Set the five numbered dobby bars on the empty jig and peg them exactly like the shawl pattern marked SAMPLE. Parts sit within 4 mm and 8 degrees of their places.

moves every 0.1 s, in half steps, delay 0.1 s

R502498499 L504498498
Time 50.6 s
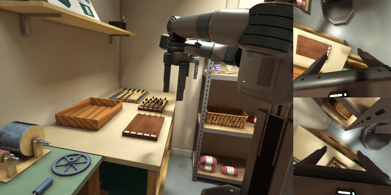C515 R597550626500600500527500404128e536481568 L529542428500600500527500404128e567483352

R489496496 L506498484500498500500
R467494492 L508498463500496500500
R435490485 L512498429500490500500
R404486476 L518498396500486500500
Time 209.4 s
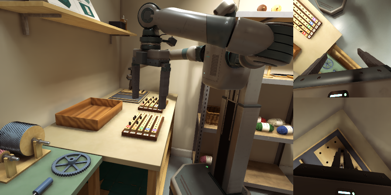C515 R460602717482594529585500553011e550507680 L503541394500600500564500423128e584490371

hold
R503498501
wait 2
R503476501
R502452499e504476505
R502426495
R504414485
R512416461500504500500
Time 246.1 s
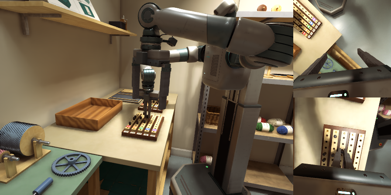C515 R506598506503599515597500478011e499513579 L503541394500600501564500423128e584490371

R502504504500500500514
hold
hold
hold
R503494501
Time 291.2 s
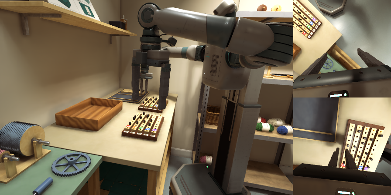C515 R497586610500600500597500477025e544500677 L503541394500600501564500423128e584490371

R487500651e582496545
R484498650e574496537
R486498649e567498532
R486498649
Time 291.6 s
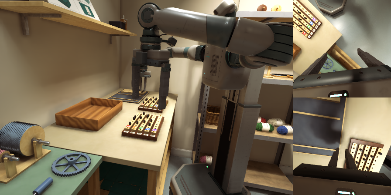C515 R494586634500600500597500477025e558499685 L503541394500600501564500423128e584490371

R486498649
R486498649
R486498649
R484498650
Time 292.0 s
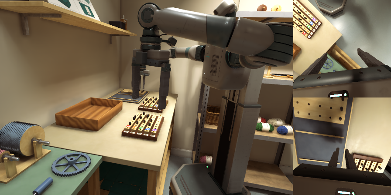C515 R491586658500600500597500477025e568499689 L503541394500600500564500423128e584490371

R486500649
R485504647
R485514647
R486522645
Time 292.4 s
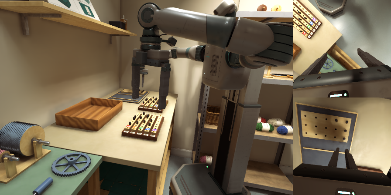C515 R488586682500600499597500477025e571500690 L503541394500600500564500423128e584490371

R485534639
R487540629e455510484
R489538605e449506483
R492530580e454508483
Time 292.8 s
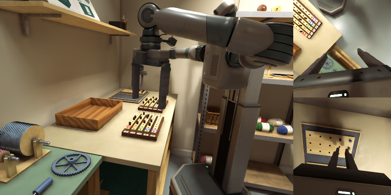C515 R486592704501600499597499477025e567501689 L503541394500600500564500423128e584490371

R494516547
hold
R502500508
hold
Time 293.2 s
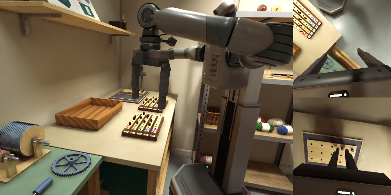C515 R485595712500600500597500477025e562502687 L503541394500600500564500423128e584490371

hold
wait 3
R503496496
R502496495
hold
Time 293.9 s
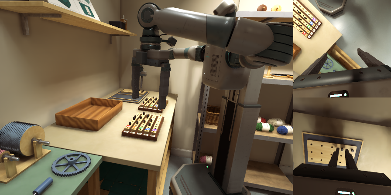C515 R485595712500600500597500477025e563502687 L503541394500600500564500423128e584490371

hold
hold
R502514499
R502532499
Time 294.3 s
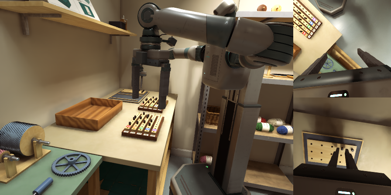C515 R485595711500600500597500477025e563502687 L503541394500600500564500423128e584490371

R502544499
R501542497
R502530499
hold
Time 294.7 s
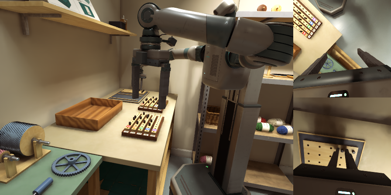C515 R485602711500600500597500477025e561504686 L503541394500600500564500423128e584490371

hold
R504498498500500500483
hold
hold
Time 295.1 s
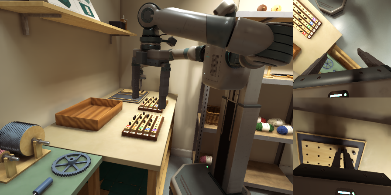C515 R485603711500600500597500477011e560505685 L503541394500600500564500423128e584490371

hold
R501496497500500500496
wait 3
R502474499
R502452499
R504426494
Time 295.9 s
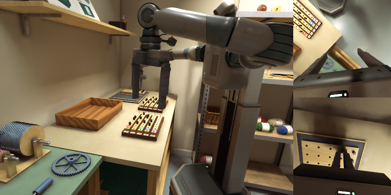C515 R485603711500600500597500477011e560504685 L503541394500600500564500423128e584490371

R504414485
R508416458
R514426429
R518442396
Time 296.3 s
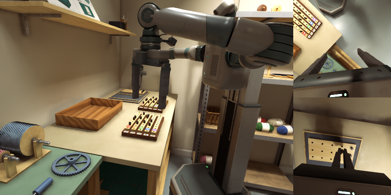C515 R485591709500600500597500477011e565501688 L503541394500600500564500423128e584490371

R521454374
R523468360
R524476353
R525486350
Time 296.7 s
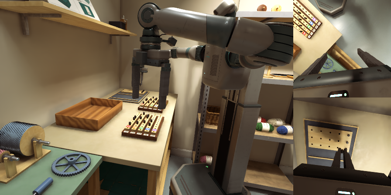C515 R488583691500600501597501477011e572500690 L503541394500600500564500423128e584490371

R525492350
R525498350
R526500349e471494492 Le497500504
R525500347
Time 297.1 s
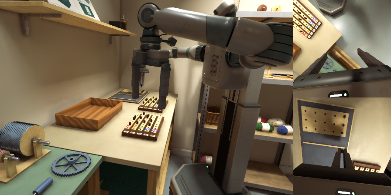C515 R491581668500600501597501477011e572499690 L503541394500600500564500423128e584490371

R525498350
R525498350
R525498350
R525498350
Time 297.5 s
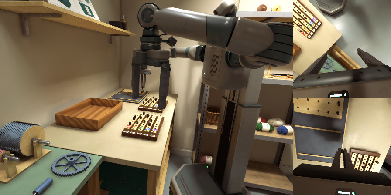C515 R495582644500600501597500477011e566499688 L503541394500600500564500423128e584490371

R525498350e417496463
R525498352e411496455
R525500352e405496446
R525498352e401498439
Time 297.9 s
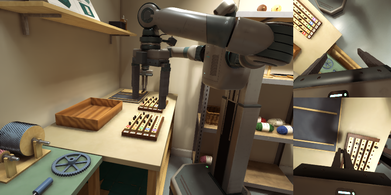C515 R499581621500600501597500477011e554498683 L503541394500600500564500423128e584490371

R525498352e394498429
R525498352e392498419
R525498352e391500409
R525498352e391502400
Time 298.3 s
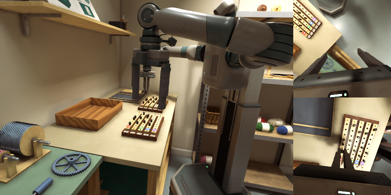C515 R502581597500600501597500477011e538498672 L503541394500600500564500423128e584490371

R525498350e393502390
R524498353e397502381
R524498353
R524500353
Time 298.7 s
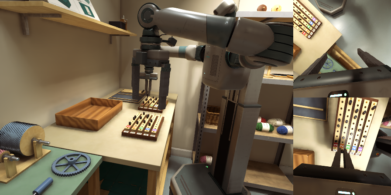C515 R506581573500600501597500477011e521498655 L503541394500600500564500423128e584490371

R525500352
R525500352
R524502353e437512353
R525512354e447516350
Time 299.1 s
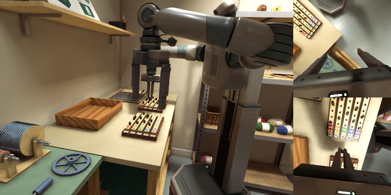C515 R510582550500600501597500477011e508499633 L503541394500600500564500423128e584490371

R524522357e457520352
R524532362
R522538371
R520534395
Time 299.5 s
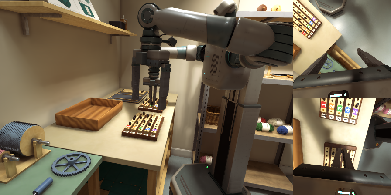C515 R513585526500600501597500477011e500502608 L503541394500600501564500423128e584490371

R515528421
R508516454
R505508478
hold
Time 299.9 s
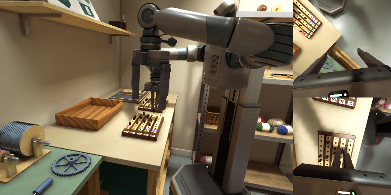C515 R516590512500600501597500477011e498507593 L503541394500600501564500423128e584490371

hold
hold
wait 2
R502498504
R503498505
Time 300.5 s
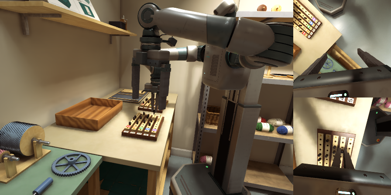C515 R516590510500600500597500477011e498507592 L503541394500600501564500423128e584490371

hold
hold
R502500504
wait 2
R502508504
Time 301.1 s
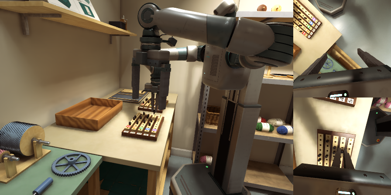C515 R516590511500600500597500477011e498507592 L503541394500600501564500423128e584490371

R502516504
R502522504
R501524502
R501526502
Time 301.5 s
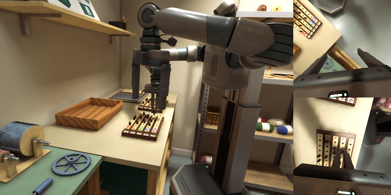C515 R516592511500600500597500477011e499509592 L503541394500600501564500423128e584490371

R501528502
R501528502
R503524501
R501518502
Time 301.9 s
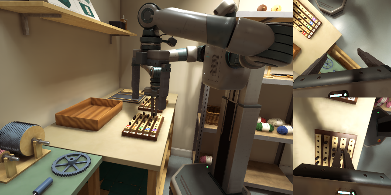C515 R516597511500600500597500477011e499512592 L503541394500600501564500423128e584490371

hold
hold
hold
R504500503500500500514
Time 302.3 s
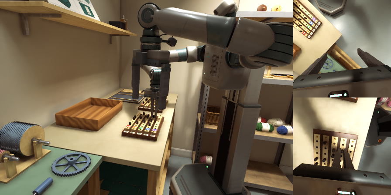C515 R516599511500600500597500477011e499513592 L503541394500600501564500423128e584490371

hold
hold
R501498502
R501494502
R501476502
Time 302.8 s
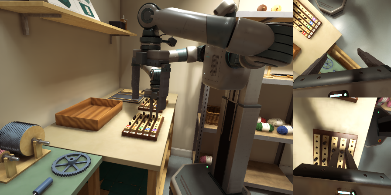C515 R516599511500600500597500477025e499513592 L503541394500600501564500423128e584490371

R502456504e495466504
R499438516
R497432535
R492444571
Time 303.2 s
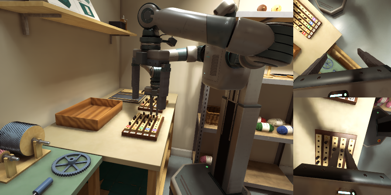C515 R516594512500600500597500477025e499509593 L503541394500600501564500423128e584490371

R488460604
R487476629
R486484640
R484490646e541484647
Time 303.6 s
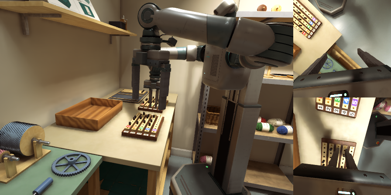C515 R514587525500600500597500477025e500504607 L503541394500600501564500423128e584490371

R485494647e551486649
R485496647e559484643
R487498647
R484498646
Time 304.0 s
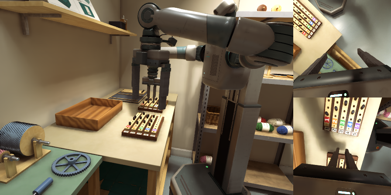C515 R511586548500600500597500477025e507502631 L503541394500600501564500423128e584489371

R484498646
R484498646
R485498647
R485498647e600490609
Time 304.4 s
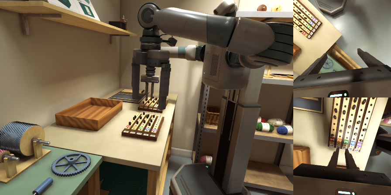C515 R508586571500600500597500477025e520500653 L503541394500600501564500423128e584489371

R485498647e606492602
R484500646e605494591
R484500646e605496582
R484500646e602496572
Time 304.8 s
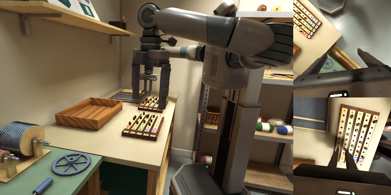C515 R505586594500600500597500477025e537499671 L503541394500600501564500423128e584490371

R484498646
R484498646
R484498646
R484498646
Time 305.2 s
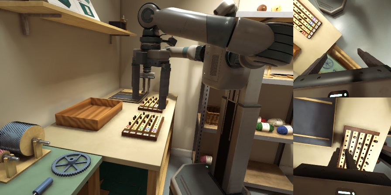C515 R502586617500600500597500477025e553499682 L503541394500600501564500423128e584490371

R484498646
R484498646
R484500646
R484502646501500502500
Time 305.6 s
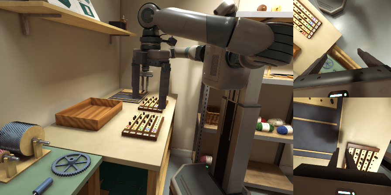C515 R499586640501600500597499477025e567500688 L503541394500600501564500423128e584490371

R484506646
R485514643
R486524640
R485534634
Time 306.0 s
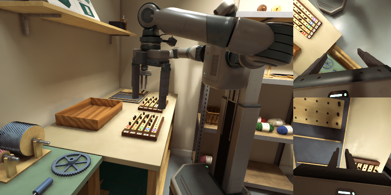C515 R496587663500600499597500478025e574500691 L503541394500600500564500423128e584490371

R487540624
R490538603
R493530577
R497516548
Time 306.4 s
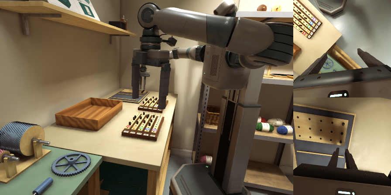C515 R493593683500600499597499477025e575501691 L503541394500600500564500423128e584490371

hold
hold
hold
hold
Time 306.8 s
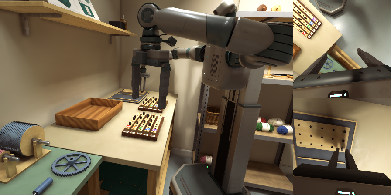C515 R493595690500600500597500478025e574501691 L503541394500600500564500423128e584490371

hold
hold
R501498497
R502498495
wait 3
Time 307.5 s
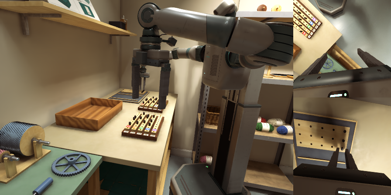C515 R492595689500600500597500477025e574501691 L503541394500600500564500423128e584490371

hold
R502514499
R502530499
R502542499e479504494
R502542499e479504494
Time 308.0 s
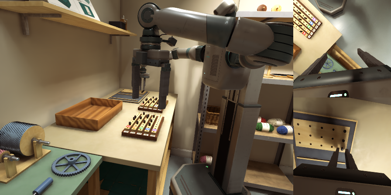C515 R493597689500600500597500477025e573502691 L503541394500600500564500423128e584490371

R502530499e482502495
Re488500497
hold
R503500501500500500483
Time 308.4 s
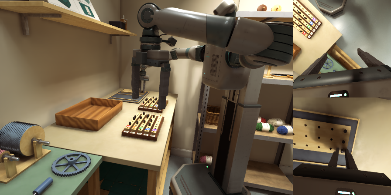C515 R492603689500600500597500477025e571502690 L503541394500600500564500423128e584490371

hold
R502498499
hold
R502498499500500500496
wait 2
R502474499
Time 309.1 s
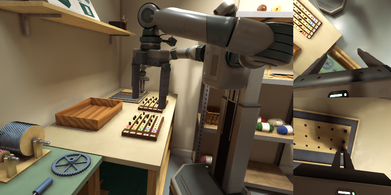C515 R492603689500600500597500478011e571502690 L503541394500600500564500423128e584490371

R504450498
R504424494
R506414484
R507416454
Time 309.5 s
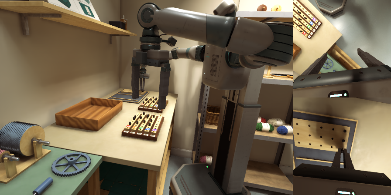C515 R493596689500600500597500477011e573501691 L503541394500600500564500423128e584490371

R509426422
R513442391
R514456369
R516470356
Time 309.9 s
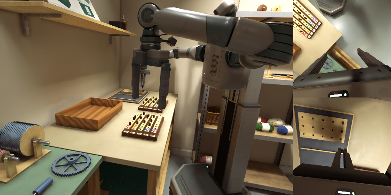C515 R494585677500600500597500477011e576500692 L503541394500600500564500423128e584490371

R517480349
R519488348
R519494348e445494483
R518496346e433492477
